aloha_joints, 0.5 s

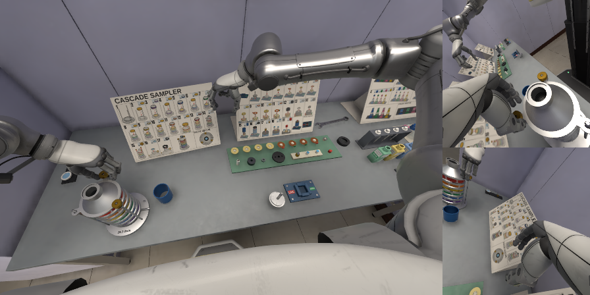R joints 79 63 -80 121 76 -43 21, 599 -100 1073, 0 0 -100, 51 86 0, 57, tips 13 14 134, 25 88 136, 7 88 135, -11 44 71. L joints 11 79 -13 134 105 -67 -43, 415 312 1010, 0 0 -100, -3 100 0, 34, tips 14 -23 134, 26 -73 135, 7 -74 135, -11 -44 71. Torso joints 795. Base. Camera 124 -10 1484, 58 -9 -81, -16 -99 0
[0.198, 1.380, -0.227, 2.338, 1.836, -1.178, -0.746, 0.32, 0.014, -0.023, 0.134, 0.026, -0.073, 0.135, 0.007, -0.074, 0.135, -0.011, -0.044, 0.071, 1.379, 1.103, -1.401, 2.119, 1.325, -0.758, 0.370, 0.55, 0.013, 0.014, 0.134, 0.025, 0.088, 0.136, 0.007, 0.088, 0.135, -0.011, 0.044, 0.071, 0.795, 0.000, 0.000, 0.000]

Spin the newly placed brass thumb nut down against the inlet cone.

[0.143, 1.416, -0.174, 2.294, 1.896, -1.179, -0.834, 0.28, 0.015, -0.028, 0.134, 0.026, -0.074, 0.135, 0.007, -0.073, 0.135, -0.011, -0.044, 0.071, 1.379, 1.105, -1.401, 2.126, 1.320, -0.759, 0.377, 0.55, 0.012, 0.014, 0.134, 0.025, 0.088, 0.136, 0.007, 0.087, 0.135, -0.011, 0.044, 0.071, 0.795, 0.000, 0.000, 0.000]
